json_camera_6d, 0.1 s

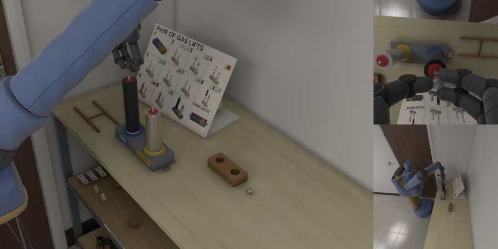R -189 -186 1716, 0 82 57, -59 -46 66, 5, tips 0 -15 159, 15 12 160, -15 12 160. Base. Camera 1114, 0 -82 -57
{"arm": {"position": [-0.189, -0.186, 1.716], "rotation": [-0.807, 0.333, -0.487, -0.590, -0.461, 0.663], "gripper": 0.005, "thumb": [0.000, -0.015, 0.159], "index": [0.015, 0.012, 0.160], "middle": [-0.015, 0.012, 0.160]}, "base": [0.000, 0.000, 0.000]}

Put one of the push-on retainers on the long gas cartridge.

{"arm": {"position": [-0.189, -0.184, 1.717], "rotation": [-0.807, 0.334, -0.487, -0.591, -0.462, 0.662], "gripper": 0.000, "thumb": [0.000, -0.012, 0.157], "index": [0.015, 0.009, 0.158], "middle": [-0.015, 0.009, 0.158]}, "base": [0.000, 0.000, 0.000]}
